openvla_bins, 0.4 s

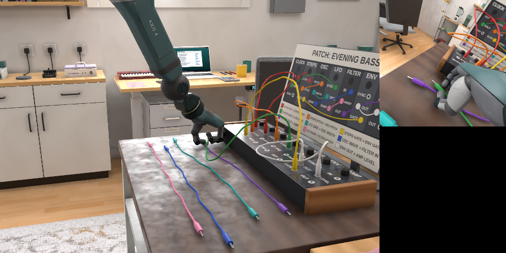R 54 56 1130, -6 86 51, 96 -8 26, 5, tips 18 32 106, 18 61 108, 6 43 74. Camera 1188, -1 -96 -28

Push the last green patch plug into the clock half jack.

129 130 129 128 128 128 0 128 132 128 128 123 128 128 128 128
